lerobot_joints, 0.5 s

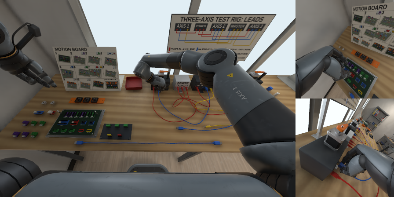R joints 94 20 -105 54 -98 94 -40, 619 -74 51, 10 -5 -99, 5 -100 6, 7, tips 17 34 124, 25 58 124, 6 57 125, -14 43 56. L joints 117 121 -102 117 -95 93 -98, 422 401 283, -2 -25 -97, -41 -88 23, 20, tips 16 -28 124, 25 -65 124, 6 -65 124, -13 -41 66. Torso joints 650. Base. Camera 126 1 558, 62 0 -78, 1 -100 0
{"right_j1.pos": 94.0, "right_j2.pos": 20.4, "right_j3.pos": -104.6, "right_j4.pos": 54.1, "right_j5.pos": -98.2, "right_j6.pos": 94.2, "right_j7.pos": -40.1, "right_grip.pos": 7, "right_thumb_x.pos": 16.8, "right_thumb_y.pos": 34.1, "right_thumb_z.pos": 124.5, "right_index_x.pos": 24.5, "right_index_y.pos": 58.1, "right_index_z.pos": 124.2, "right_middle_x.pos": 5.6, "right_middle_y.pos": 57.1, "right_middle_z.pos": 125.4, "right_ring_x.pos": -13.6, "right_ring_y.pos": 43.2, "right_ring_z.pos": 56.4, "left_j1.pos": 117.0, "left_j2.pos": 121.1, "left_j3.pos": -101.6, "left_j4.pos": 117.2, "left_j5.pos": -94.8, "left_j6.pos": 93.2, "left_j7.pos": -97.5, "left_grip.pos": 21, "left_thumb_x.pos": 16.3, "left_thumb_y.pos": -28.4, "left_thumb_z.pos": 124.0, "left_index_x.pos": 25.1, "left_index_y.pos": -64.6, "left_index_z.pos": 124.3, "left_middle_x.pos": 5.6, "left_middle_y.pos": -64.6, "left_middle_z.pos": 124.3, "left_ring_x.pos": -13.2, "left_ring_y.pos": -40.7, "left_ring_z.pos": 66.3, "t1.pos": 649.7, "forward.pos": 0.0, "left.pos": 0.0, "turn_left.pos": 0.0}

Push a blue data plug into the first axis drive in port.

{"right_j1.pos": 93.9, "right_j2.pos": 20.1, "right_j3.pos": -104.5, "right_j4.pos": 52.9, "right_j5.pos": -98.3, "right_j6.pos": 94.1, "right_j7.pos": -40.9, "right_grip.pos": 0, "right_thumb_x.pos": 22.1, "right_thumb_y.pos": 63.0, "right_thumb_z.pos": 113.3, "right_index_x.pos": 23.5, "right_index_y.pos": 44.5, "right_index_z.pos": 118.9, "right_middle_x.pos": 5.6, "right_middle_y.pos": 45.0, "right_middle_z.pos": 119.3, "right_ring_x.pos": -13.5, "right_ring_y.pos": 43.3, "right_ring_z.pos": 56.4, "left_j1.pos": 116.9, "left_j2.pos": 120.8, "left_j3.pos": -101.7, "left_j4.pos": 117.1, "left_j5.pos": -94.8, "left_j6.pos": 93.1, "left_j7.pos": -97.5, "left_grip.pos": 20, "left_thumb_x.pos": 16.4, "left_thumb_y.pos": -28.5, "left_thumb_z.pos": 124.0, "left_index_x.pos": 25.5, "left_index_y.pos": -65.3, "left_index_z.pos": 124.4, "left_middle_x.pos": 5.6, "left_middle_y.pos": -65.3, "left_middle_z.pos": 124.4, "left_ring_x.pos": -13.4, "left_ring_y.pos": -40.8, "left_ring_z.pos": 65.8, "t1.pos": 649.7, "forward.pos": -0.2, "left.pos": 0.0, "turn_left.pos": 0.0}
